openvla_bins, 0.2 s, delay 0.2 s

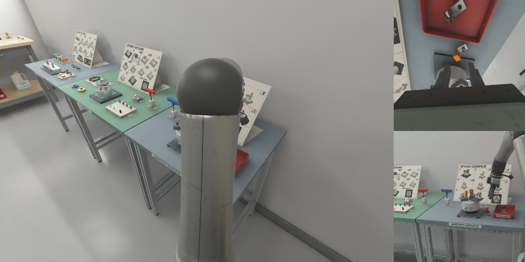R 58 21 766, -26 69 68, -38 57 -73, 37. Camera 607, 0 -79 -61

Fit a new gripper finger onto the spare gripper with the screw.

124 135 139 125 115 91 85
